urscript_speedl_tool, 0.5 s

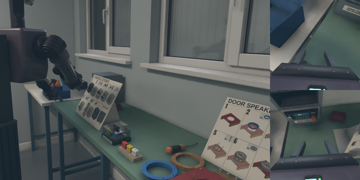R -436 353 1723, 56 74 36, 54 0 -84, 66. L -612 466 1794, 36 75 56, 84 -1 -54, 65. Base. Camera 498, 0 20 98, 100 -2 0

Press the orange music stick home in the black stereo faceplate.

halt
